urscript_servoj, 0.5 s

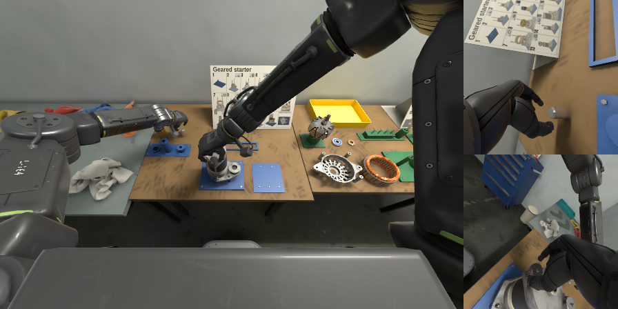R joints 133 0 -146 115 49 15 61, 382 65 211, 1 1 -100, -7 100 1, 20, tips 13 16 105, 13 62 105, 5 36 62, -8 34 55, -18 33 50. L joints 82 38 -114 70 57 -24 16, 664 254 67, 23 29 -93, -79 62 -1, 21, tips 13 -16 104, 13 -63 106, 5 -37 63, -8 -34 56, -18 -33 50. Torso joints 749. Base. Head 0 56. Camera 124 4 627, 56 0 -83, 0 -100 0
servoj([2.3199, -0.0068, -2.5422, 2.0001, 0.8558, 0.2580, 1.0684]) # right
rq_move(192) # right
set_thumb([0.013, 0.016, 0.105]) # right
set_index([0.013, 0.062, 0.105]) # right
set_middle([0.005, 0.036, 0.062]) # right
set_ring([-0.008, 0.034, 0.055]) # right
set_little([-0.018, 0.033, 0.050]) # right
servoj([1.4279, 0.6717, -1.9968, 1.2303, 0.9999, -0.4129, 0.2775]) # left
rq_move(189) # left
set_thumb([0.013, -0.016, 0.104]) # left
set_index([0.013, -0.063, 0.106]) # left
set_middle([0.005, -0.037, 0.063]) # left
set_ring([-0.008, -0.034, 0.056]) # left
set_little([-0.018, -0.033, 0.050]) # left
set_torso([0.749])
set_base([0.000, 0.000, 0.0000])
set_head([0.0005, 0.9785])

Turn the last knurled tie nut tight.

servoj([2.1858, -0.0149, -2.4778, 1.7319, 0.1676, 0.7245, 1.2149]) # right
rq_move(198) # right
set_thumb([0.012, 0.018, 0.105]) # right
set_index([0.013, 0.061, 0.105]) # right
set_ring([-0.008, 0.034, 0.056]) # right
servoj([1.4276, 0.6732, -1.9956, 1.2338, 0.9945, -0.4141, 0.2817]) # left
rq_move(190) # left
set_thumb([0.012, -0.016, 0.104]) # left
set_base([0.000, 0.000, 0.0002])
set_head([0.0012, 0.9760])
